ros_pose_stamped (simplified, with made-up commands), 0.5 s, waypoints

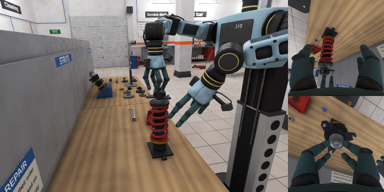R 503 43 1080, 0 0 -100, -39 92 0, 28, tips 19 -22 131, 19 22 131, -19 22 131, -19 -22 131. L 447 220 1029, 26 -45 -86, 86 50 0, 112, tips 19 66 131, 19 -66 131, -19 -66 131, -19 66 131. Base. Camera 696 687 1264, -20 -93 -31, -97 22 -3
right_pose: {position: {x: 0.5033, y: 0.0429, z: 1.0803}, orientation: {x: 0.197, y: -0.980, z: 0.000, w: 0.002}}
right_gripper: {position: 0.0275}
right_thumb: {thumb_x: 0.0189, thumb_y: -0.0216, thumb_z: 0.1314}
right_index: {index_x: 0.0186, index_y: 0.0221, index_z: 0.1309}
right_middle: {middle_x: -0.0186, middle_y: 0.0219, middle_z: 0.1311}
right_ring: {ring_x: -0.0186, ring_y: -0.0219, ring_z: 0.1311}
left_pose: {position: {x: 0.4472, y: 0.2199, z: 1.0294}, orientation: {x: 0.480, y: 0.835, z: -0.134, w: 0.233}}
left_gripper: {position: 0.1117}
left_thumb: {thumb_x: 0.0189, thumb_y: 0.0660, thumb_z: 0.1308}
left_index: {index_x: 0.0186, index_y: -0.0663, index_z: 0.1311}
left_middle: {middle_x: -0.0186, middle_y: -0.0664, middle_z: 0.1311}
left_ring: {ring_x: -0.0186, ring_y: 0.0663, ring_z: 0.1309}
base: {forward: 0.0000, left: 0.0000, turn_left: 0.000}

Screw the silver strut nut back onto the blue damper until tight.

right_pose: {position: {x: 0.4843, y: 0.0542, z: 1.0800}, orientation: {x: 0.736, y: -0.677, z: 0.000, w: 0.000}}
right_gripper: {position: 0.0277}
right_index: {index_x: 0.0186, index_y: 0.0224, index_z: 0.1309}
right_middle: {middle_x: -0.0186, middle_y: 0.0220, middle_z: 0.1311}
right_ring: {ring_x: -0.0186, ring_y: -0.0212, ring_z: 0.1308}
left_pose: {position: {x: 0.4471, y: 0.2198, z: 1.0296}, orientation: {x: 0.480, y: 0.835, z: -0.135, w: 0.233}}
left_thumb: {thumb_x: 0.0190, thumb_y: 0.0658, thumb_z: 0.1309}
left_index: {index_x: 0.0186, index_y: -0.0665, index_z: 0.1306}
left_middle: {middle_x: -0.0186, middle_y: -0.0665, middle_z: 0.1306}
left_ring: {ring_x: -0.0186, ring_y: 0.0670, ring_z: 0.1303}
